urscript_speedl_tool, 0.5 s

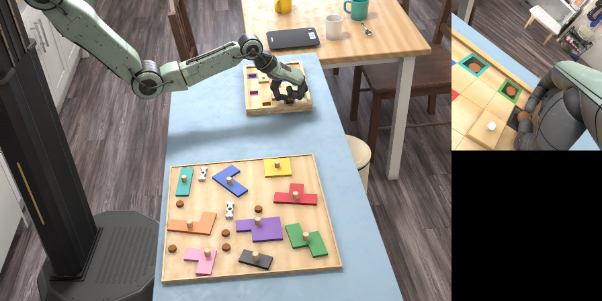R 134 1015 1556, 2 100 0, 100 -2 3, 4, tips 22 38 128, 24 69 131, 8 52 85, -13 49 76. Base. Camera 1848, -5 61 79, 100 9 0

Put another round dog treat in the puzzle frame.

speedl(in_tool([0.001, 0.001, 0.020, -0.02, 0.01, 0.00]), a=5)
rq_move(252)
set_thumb([0.000, 0.000, 0.000])
set_index([0.000, 0.000, 0.000])
set_middle([0.000, 0.000, 0.000])
set_ring([0.000, 0.000, 0.000])
set_base([0.000, 0.000, 0.000])
